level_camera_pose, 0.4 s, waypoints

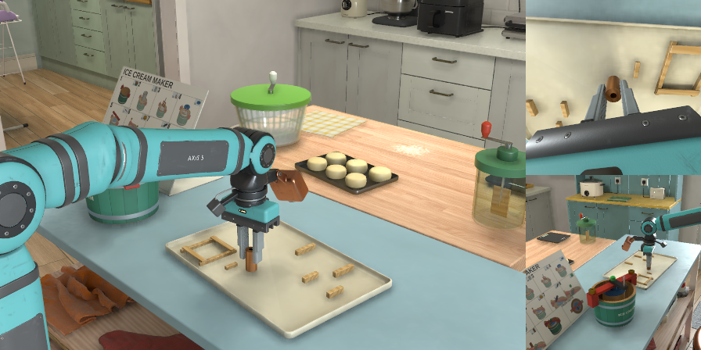R -33 646 1146, 0 100 0, -81 0 58, 22. Camera 691, 0 38 92, 100 1 0
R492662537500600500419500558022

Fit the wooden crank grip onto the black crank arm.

R486643541500600500419500558000
